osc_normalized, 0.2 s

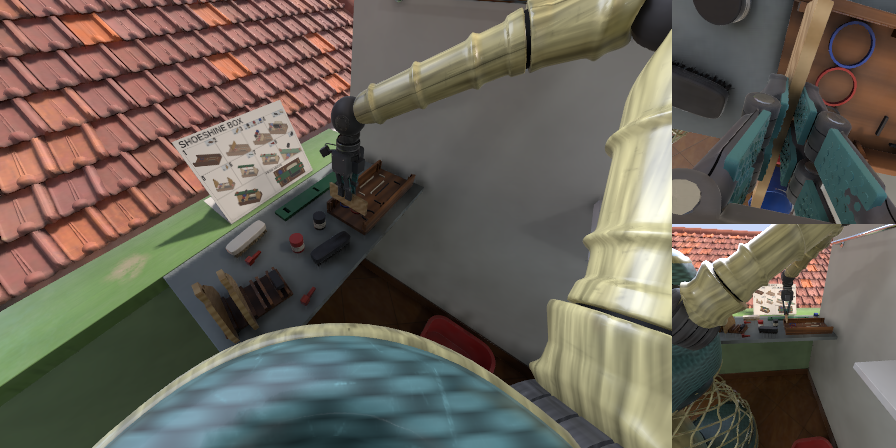R 666 -63 140, -3 -1 -100, 70 -71 -1, 7. Base. Camera 128 -4 608, 66 -3 -75, -5 -100 0

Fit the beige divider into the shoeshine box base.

[0.208, -0.203, -0.010, -0.006, 0.009, 0.030, 1.00, 0.000, 0.000, 0.000]
